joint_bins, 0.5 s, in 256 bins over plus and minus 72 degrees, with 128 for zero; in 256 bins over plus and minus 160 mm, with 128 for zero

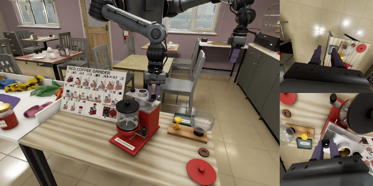R joints 88 30 -109 75 -71 5 -18, 561 -227 991, -2 1 -100, -45 -90 0, 23. L joints 107 22 -122 65 -74 25 -3, 619 240 1131, 0 0 -100, 71 -71 0, 34. Torso joints 544. Base. Camera 1095 -589 1344, -78 42 -47, 47 88 1

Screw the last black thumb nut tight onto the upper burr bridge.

124 131 133 130 128 123 228 52 127 128 128 128 129 128 128 91 131 128 128 128
